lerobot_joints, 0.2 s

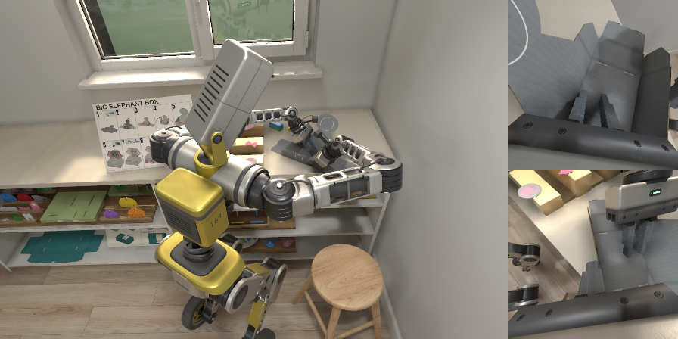R joints 95 47 -114 96 -57 36 -66, 493 -105 54, 15 64 -75, 98 0 20, 0. L joints 77 1 -87 37 -69 57 -57, 598 -68 17, 8 -60 -80, -99 -13 0, 24. Torso joints 284. Base. Camera -441 -516 923, 59 45 -67, 57 -82 -5
{"right_j1.pos": 95.4, "right_j2.pos": 46.7, "right_j3.pos": -114.0, "right_j4.pos": 96.2, "right_j5.pos": -56.8, "right_j6.pos": 36.4, "right_j7.pos": -66.3, "right_grip.pos": 0, "left_j1.pos": 76.9, "left_j2.pos": 1.3, "left_j3.pos": -87.1, "left_j4.pos": 37.3, "left_j5.pos": -69.1, "left_j6.pos": 57.4, "left_j7.pos": -57.3, "left_grip.pos": 21, "t1.pos": 283.8, "forward.pos": 0.0, "left.pos": 0.0, "turn_left.pos": 0.0}

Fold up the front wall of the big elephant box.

{"right_j1.pos": 90.0, "right_j2.pos": 41.2, "right_j3.pos": -108.7, "right_j4.pos": 82.1, "right_j5.pos": -45.9, "right_j6.pos": 45.9, "right_j7.pos": -74.5, "right_grip.pos": 0, "left_j1.pos": 76.5, "left_j2.pos": 1.0, "left_j3.pos": -87.2, "left_j4.pos": 36.6, "left_j5.pos": -69.1, "left_j6.pos": 57.4, "left_j7.pos": -57.6, "left_grip.pos": 22, "t1.pos": 283.2, "forward.pos": -0.1, "left.pos": 0.0, "turn_left.pos": 0.0}
